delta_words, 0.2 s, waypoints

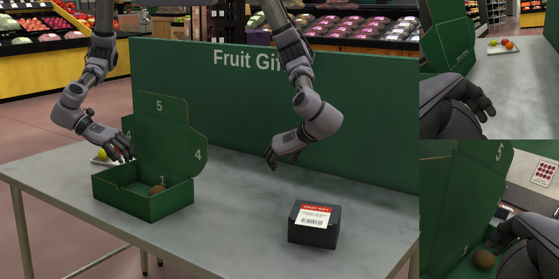R -285 500 1390, 40 91 12, 82 -30 -48, 63, tips 15 8 124, 24 85 125, 5 86 125, -14 86 122, -36 87 109. L 216 497 1325, 6 88 48, 98 4 -19, 36, tips 15 -22 124, 23 -73 125, 5 -72 125, -13 -72 122, -34 -73 109. Base. Camera 1423, -1 31 95, 100 2 0

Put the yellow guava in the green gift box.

R left 55 down 3 away 41 tipaway 2 ccw 6 tipleft 3 open 4t500499500i500503500m500503500r500501500l500502499 L right 0 open 1t500500500i500500499r500500500l500500500 B500500500
